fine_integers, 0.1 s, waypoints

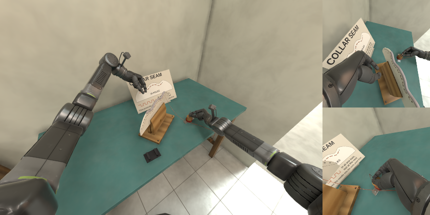R 689 -22 57, 22 85 -48, 96 -28 -7, 0, tips 15 41 124, 17 52 125, 7 45 63, -10 42 56, -22 41 51. L 644 265 225, -30 -56 -77, -95 19 23, 1, tips 15 -35 124, 16 -58 126, 6 -44 75, -10 -40 66, -21 -39 59. Base. Head 14 35. Camera 123 23 579, 73 20 -65, 25 -97 -2
68949,-2155,5681,-18293,-13091,-10231,0,1532,4052,12406,1653,5233,12542,659,4481,6349,-976,4248,5614,-2195,4123,5127,64394,26507,22537,16446,-18513,3142,143,1479,-3467,12445,1584,-5821,12558,609,-4400,7463,-1002,-3998,6615,-2146,-3912,5942,0,0,0,2490,6181

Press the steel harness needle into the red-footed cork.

68923,-2207,5516,-18321,-13091,-10204,506,1540,3232,12464,1548,6091,12507,662,4360,7120,-976,4048,6514,-2195,4023,5627,64406,26468,22565,16372,-18635,3190,134,1432,-3384,12394,1577,-5814,12557,605,-4392,7465,-1011,-4094,6552,-2071,-3922,5850,-6,-7,1,2391,6213
